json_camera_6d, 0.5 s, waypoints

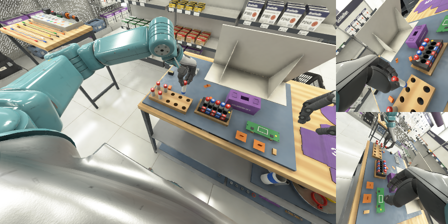R 375 31 303, 0 57 82, -45 -73 51, 22, tips 15 28 124, 24 66 126, 7 65 125. L 71 -127 501, 0 57 82, -75 54 -38, 10, tips 16 -33 124, 24 -60 125, 6 -58 126. Base. Camera 477, 0 -57 -82
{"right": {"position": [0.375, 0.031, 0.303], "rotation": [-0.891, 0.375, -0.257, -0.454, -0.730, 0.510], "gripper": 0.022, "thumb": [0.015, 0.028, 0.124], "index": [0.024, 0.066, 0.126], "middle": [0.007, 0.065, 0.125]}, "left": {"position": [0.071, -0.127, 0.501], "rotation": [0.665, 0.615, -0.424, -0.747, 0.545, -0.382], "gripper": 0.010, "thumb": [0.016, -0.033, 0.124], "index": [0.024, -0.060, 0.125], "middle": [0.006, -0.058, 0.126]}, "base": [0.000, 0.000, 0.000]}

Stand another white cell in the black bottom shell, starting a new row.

{"right": {"position": [0.375, 0.031, 0.303], "rotation": [-0.891, 0.374, -0.258, -0.454, -0.731, 0.509], "gripper": 0.022, "thumb": [0.015, 0.027, 0.124], "index": [0.024, 0.066, 0.126], "middle": [0.006, 0.065, 0.125]}, "left": {"position": [0.160, -0.092, 0.458], "rotation": [0.665, 0.614, -0.424, -0.746, 0.544, -0.383], "gripper": 0.000, "thumb": [0.016, -0.047, 0.120], "index": [0.023, -0.053, 0.123], "middle": [0.006, -0.051, 0.123]}, "base": [0.000, 0.000, 0.000]}
